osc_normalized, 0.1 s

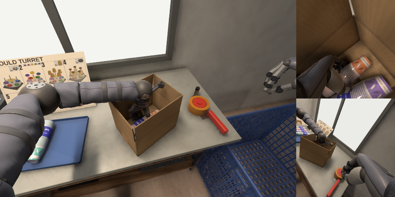R 468 -344 1108, 5 33 -94, 74 62 26, 0, tips 15 41 124, 21 51 126, 4 49 125, -12 51 122, -28 53 109. L 529 42 820, -32 -30 -90, -65 -61 44, 51, tips 15 -13 124, 21 -80 126, 4 -79 125, -13 -78 121, -28 -77 109. Base. Head 4 46. Camera 131 5 1390, 70 4 -72, 6 -100 0

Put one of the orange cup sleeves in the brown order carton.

[0.000, 0.000, 0.000, 0.000, 0.000, 0.000, 1.00, 0.000, 0.000, 0.000, 0.000, 0.000, 0.000, 0.000, 0.000, 0.000, 0.000, 0.000, 0.000, 0.000, 0.000, 0.000, 0.000, 0.000, 0.000, 0.000, 0.000, 0.000, -0.30, 0.000, 0.000, 0.000, 0.000, 0.000, 0.000, 0.000, 0.000, 0.000, 0.000, 0.000, 0.000, 0.000, -0.009, 0.000, 0.000, 0.000, 0.000, 0.000, 0.000]
